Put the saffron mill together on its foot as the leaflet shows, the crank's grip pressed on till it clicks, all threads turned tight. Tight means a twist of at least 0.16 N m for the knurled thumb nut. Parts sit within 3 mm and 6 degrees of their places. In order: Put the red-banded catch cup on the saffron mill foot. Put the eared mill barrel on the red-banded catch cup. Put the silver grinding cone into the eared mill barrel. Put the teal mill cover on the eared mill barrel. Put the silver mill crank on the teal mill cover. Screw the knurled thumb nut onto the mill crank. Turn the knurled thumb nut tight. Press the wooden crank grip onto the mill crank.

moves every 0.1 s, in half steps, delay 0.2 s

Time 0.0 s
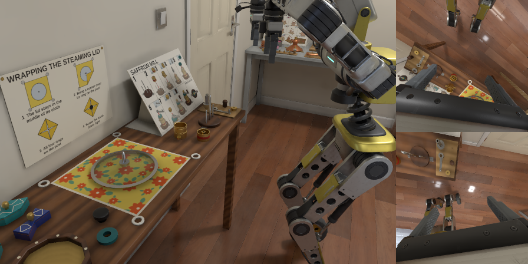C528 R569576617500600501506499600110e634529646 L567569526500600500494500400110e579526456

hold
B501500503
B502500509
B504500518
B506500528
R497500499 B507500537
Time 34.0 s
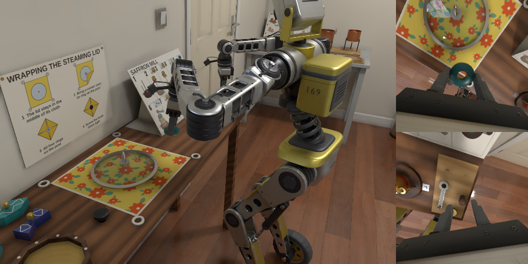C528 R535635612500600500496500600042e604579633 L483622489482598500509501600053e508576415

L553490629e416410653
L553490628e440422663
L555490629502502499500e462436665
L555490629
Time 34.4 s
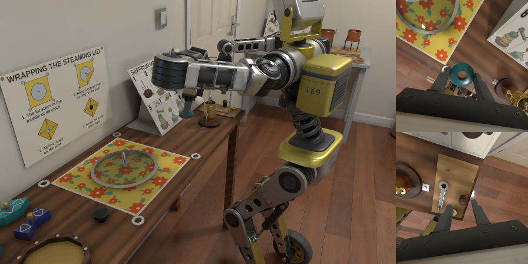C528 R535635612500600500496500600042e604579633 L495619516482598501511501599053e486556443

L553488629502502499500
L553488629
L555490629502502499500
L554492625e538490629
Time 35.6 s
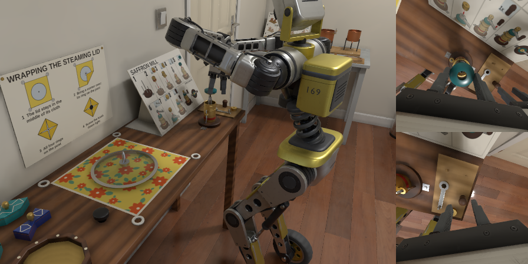C528 R535635612500600500496500600042e604579633 L518618570483598502513500599053e489545510

L500540500
L500538500
L502532499
L500526500
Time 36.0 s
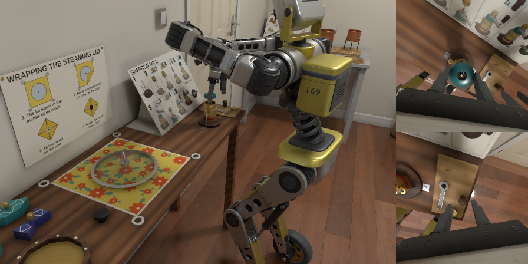C528 R535635612500600500496500600042e604579633 L517625570483598502513500599053e489548511

L500520500
L500516500
L500508500
hold
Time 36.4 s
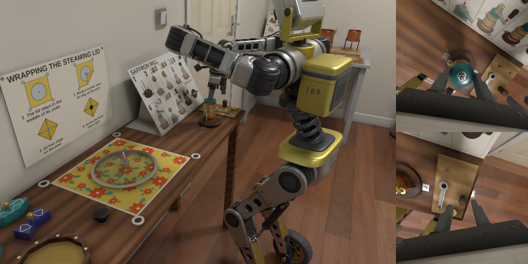C528 R535635612500600500496500600042e604579633 L517630570482598502513500599053e489552512

hold
L500502500500500500513
hold
hold
hold
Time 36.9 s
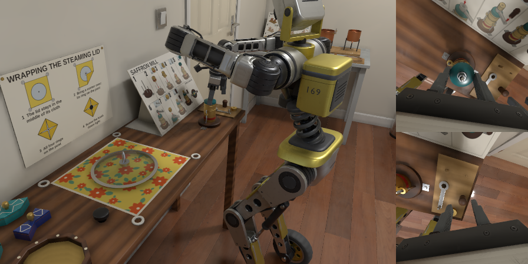C528 R535635612500600500496500600042e604579633 L517631570482598502513500599065e489552512

L502490499
L506472500
L503448492
L499430481
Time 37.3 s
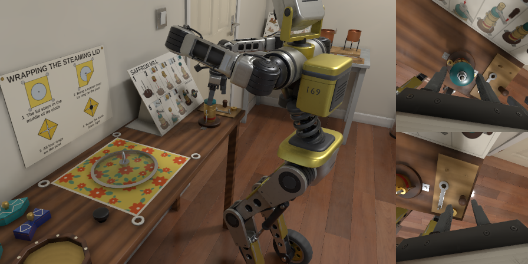C528 R535635612500600500496500600042e604579633 L518629569482598502513500599066e489552512

R493502492 L479434457
R482508477 L452458427e472472408
R466518457 L431478402
R451528440 L423486393
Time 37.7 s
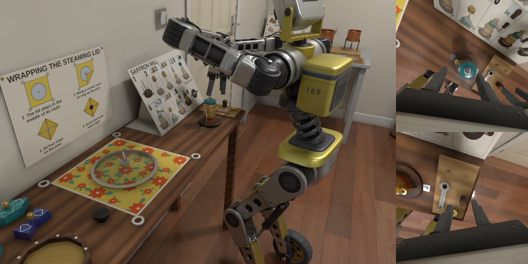C528 R534635611500600500496500600042e604579632 L515616563482598503513500599066e487545505

R455534445 L421488392
R475538469 L421490392
R493530492 L423490393
L427490398e520530370
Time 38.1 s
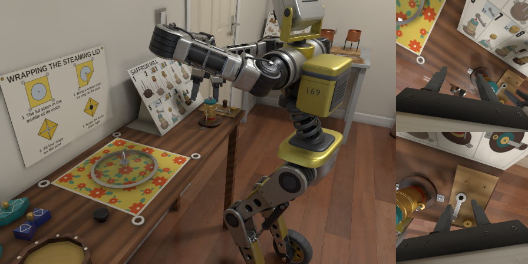C528 R525642600500600500496500600042e592583628 L498613540483598503513499599066e481545476

R500502500 L438492415
L457494440
L474498467
L489500487
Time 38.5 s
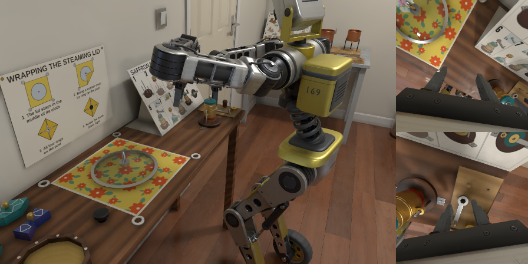C528 R525644600500600500496500600042e591585627 L484611520483598503513499599066e484552448

L497500497
hold
hold
R503510501500502500500
R503522503
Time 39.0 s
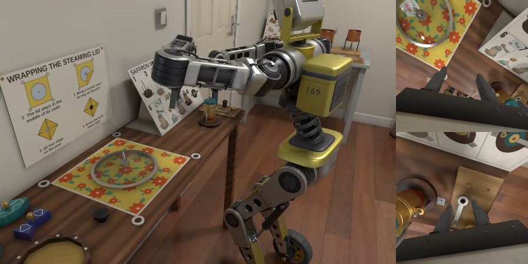C528 R525644600500600500496500600042e591585627 L482610517483598502513500599066e486554444

R503536503
R501540502
R500534500
R500522500
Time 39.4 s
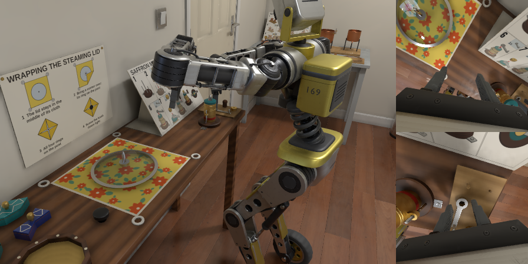C528 R526650600500600500497500600042e592587627 L482610517483598502513500599066e486554444

hold
R500504500
hold
R500500500
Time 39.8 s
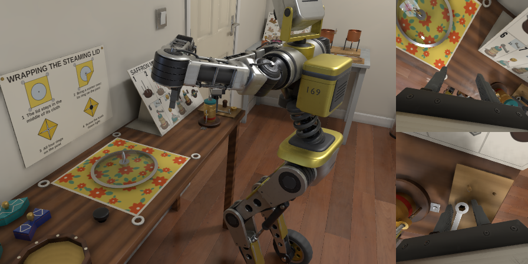C528 R526654600500600500496500600042e592590626 L482610517483598502513500599066e486554444

R500498500500500500460
R500498500500502500460
R500500500500502500469
hold
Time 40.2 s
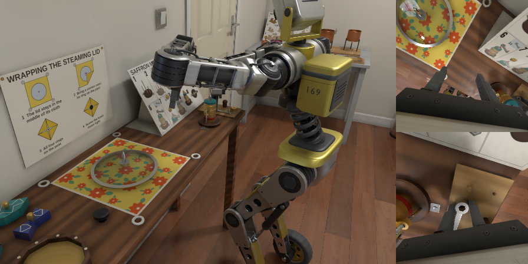C528 R526654600500600500497500600025e592590626 L482610517483598502513500599066e486554444

R500496500
R500480500e500484504
R499460498500496500500
R498442490500484500500
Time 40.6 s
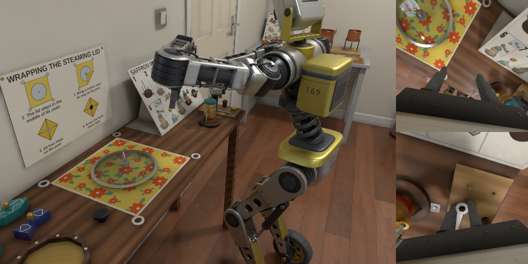C528 R526653600500600500497500600025e592590626 L482610517483598502513500599066e486554444

R495430481500470500500
R491432467500448500500
R488442453500428500500
R488448447500420500500
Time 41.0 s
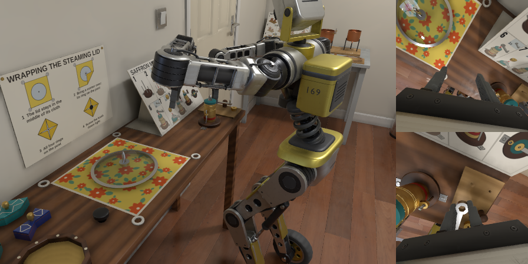C528 R525640597500600500480500598025e591584627 L482610517483598502513500599066e486554444

R488448447500418500500e463468482
R488448447500418500500e462466481
R486450449500420500500e467470481
R486450449500420500500
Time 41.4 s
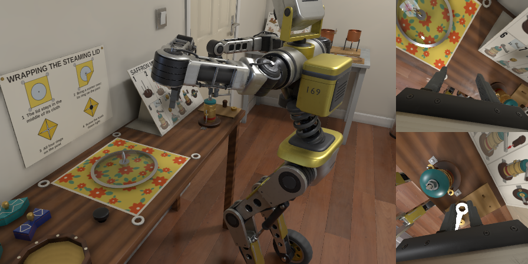C528 R522628586500600500428500569025e584577624 L482610517483598502513500599066e486554444

R486448449500420500500
R489458451500424500500
R490472459500436500500
R495502476500462500500
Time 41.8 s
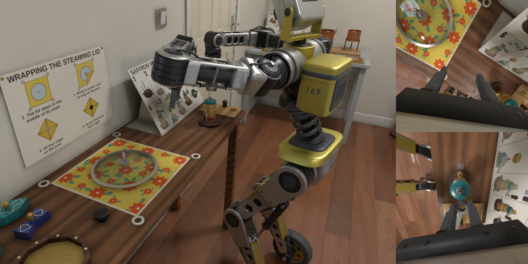C528 R519618575500600500401500516025e576571619 L482610517483598502513500599066e486554444

R496524491500486500500
R499522498
R500508500
hold
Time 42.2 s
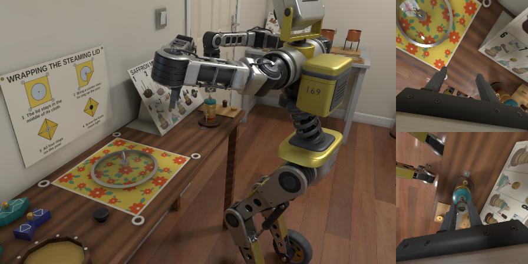C528 R518619570500600500400500491025e572571616 L482610517483598502513500599066e486554444

hold
R500508500503504501500
R500516500503506501500
R501520497
R500520500500502500500
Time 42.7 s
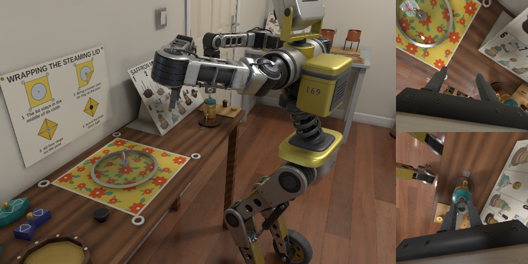C528 R518620570500600501400500493025e572572616 L482610517483598502513500599066e486554444

R500518500
R500516500
R500514500
R500512500
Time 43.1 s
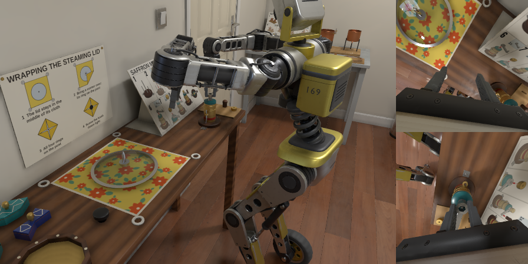C528 R518624570500600501400500495025e573574616 L482610517483598502513500599066e486554444

R500510500
R500506500
R500504500
hold
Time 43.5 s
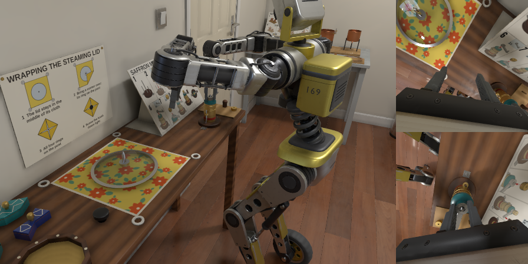C528 R518627570500600501400500495025e573576616 L482610517483598502513500599066e486554444

hold
R501502502500500500515
hold
hold
hold
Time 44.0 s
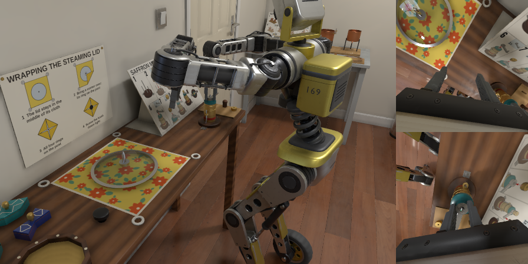C528 R518627570500600501400500495029e573576616 L482610517483598502513500599066e486554444

R499490498
R500476500e497482499
R501456502500498500500e498470501
R504436505500496500500
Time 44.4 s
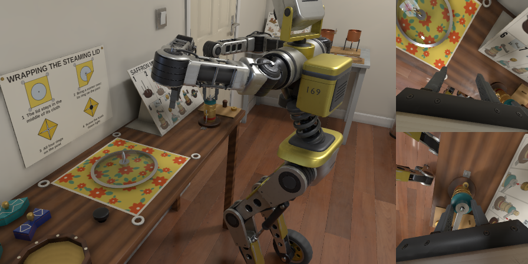C528 R518627570500600501400500495040e573576616 L482610517483598502513500599066e486554444

R518444519500484500503
R539474538500466500500
R557510557499450498500
R569534572499440498500
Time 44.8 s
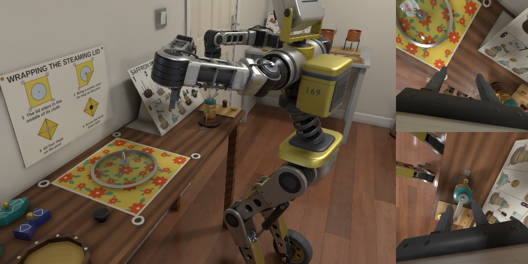C528 R519615572499600501401499489043e574569618 L482610517483598502513500599066e486554444

R576546578500434500500
R578550579500432500500e606520546
R572554573500436500500
R562560564499444498500
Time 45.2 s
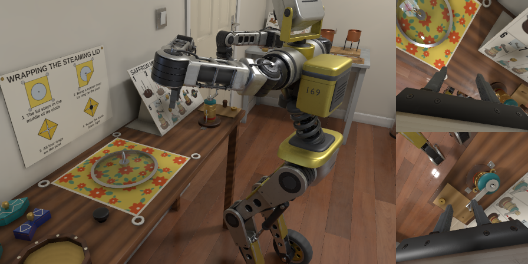C528 R534621586499600500414500449043e592574629 L482610517483598502513500599066e486554444

R544570547499460498500
R523578525500478500500
R510572509502490499500
R503554501
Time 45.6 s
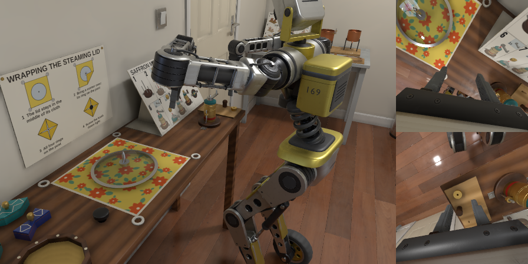C528 R547634600500600499442499419043e611579634 L482610517483598502513500599066e486554444

R500532500
hold
hold
hold
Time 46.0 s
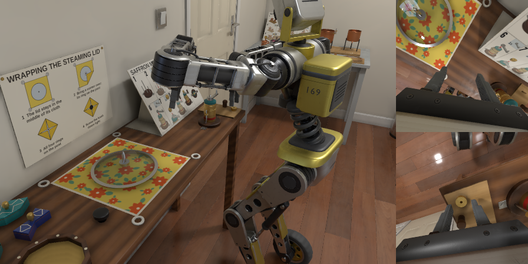C528 R549647601500600500445500416043e612584633 L482610517483598502513500599066e486554444

R500510500
R503522501
R503528501
R501526502
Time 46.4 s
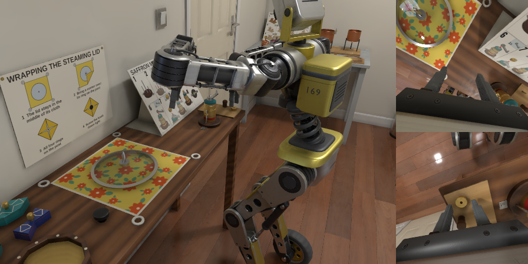C528 R549647601500600500445500416043e612584633 L482610517483598502513500599066e486554444

R500520500
R500514500
hold
hold
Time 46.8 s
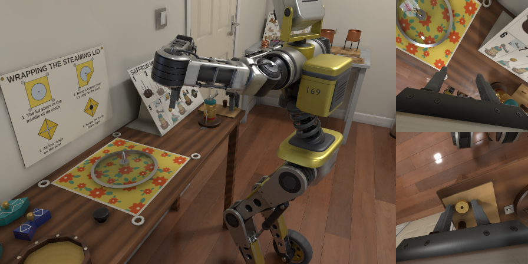C528 R549653601500600500445500416043e613587633 L482610517483598502513500599066e486554444

hold
R500500500500500500460
R500500500500500500460
R500500500500500500473
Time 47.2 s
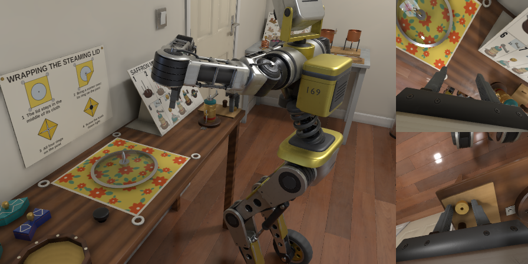C528 R549654601500600500445500416043e613587633 L482610517483598502513500599066e486554444

hold
R500490500
R500470500
R493446492500494500500
R481424479500484500500e475464503
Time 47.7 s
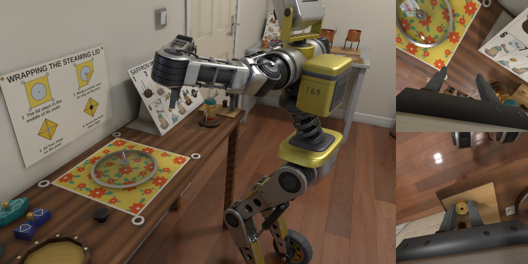C528 R549653601500600500445500416027e613587633 L482610517483598502513500599066e486554444

R466412462500470500500e449460496
R448410443500454500500e421460486
R437412432500444500500e409460478
R433412428500442500500e406456468
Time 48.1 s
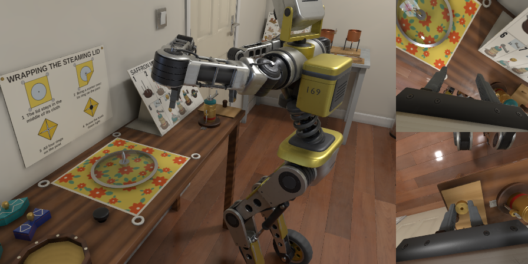C528 R545638597500600500456500410027e607580633 L482610517483598502513500599066e486554444

R433414428500442500500
R433414428500440500500
R441440437500448500500
R458486452500464500500
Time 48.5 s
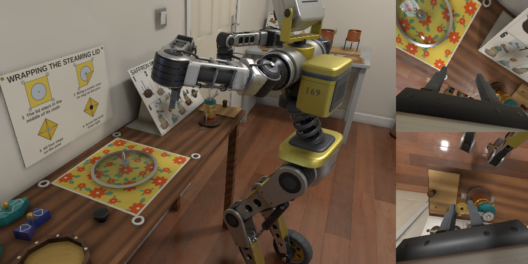C528 R531619582500600500498500400027e586571626 L482610517483598502513500599066e486554444

R476524473500478500500
R490544491
R497540499
hold
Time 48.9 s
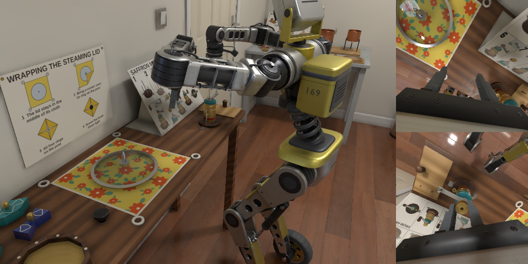C528 R521613571501600501528500404027e574568618 L482610517482598502513500599066e486554444

hold
hold
R500500500
R498500501498496501500
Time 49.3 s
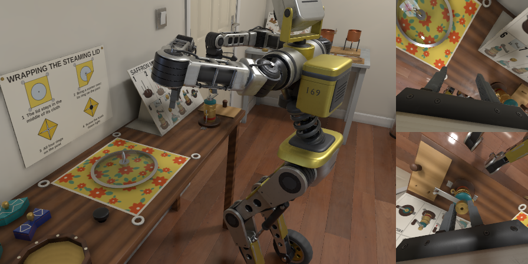C528 R521619571500600500528500404027e574571618 L482610517483598502513500599066e486554444

R490504497498478501500
R485506495500462500500
R487504494500468500500
R492502497501480502500
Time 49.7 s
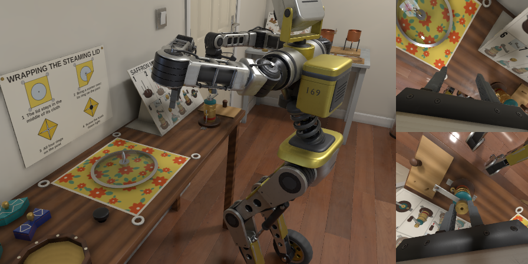C528 R519619571500600500539500408027e574571618 L482610517483598502513500599066e486554444

R496506500
R500508500500498500500
R500510500
R500512500
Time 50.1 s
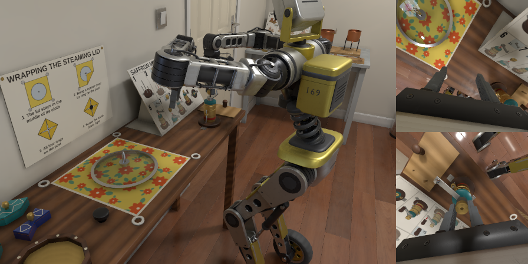C528 R518620570500600500550500414027e573572616 L482610517483598502513500599066e486554444

R500512500
R500508500e500496500
hold
hold
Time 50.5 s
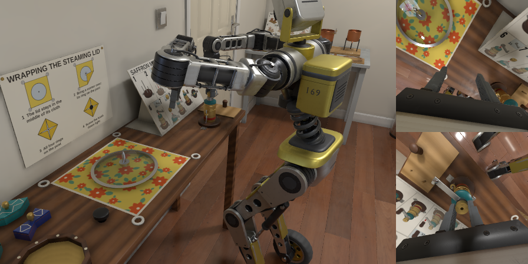C528 R518623570500600500550500414027e573573616 L482610517483598502513500599066e486554444

hold
hold
R500502500500532500500
R500502500500566500500
R500502500500590500500
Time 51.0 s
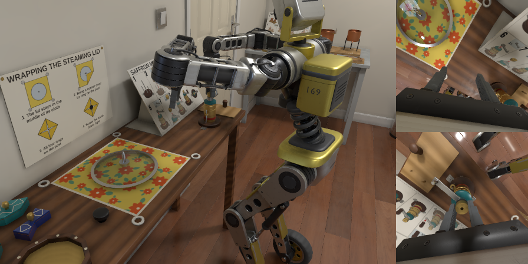C528 R518623570500600500550500414027e573572616 L482610517483598502513500599066e486554444

R500502500500602500500
R500502500500608500500e500502500
R500502500500610500500
R500502500500610500500
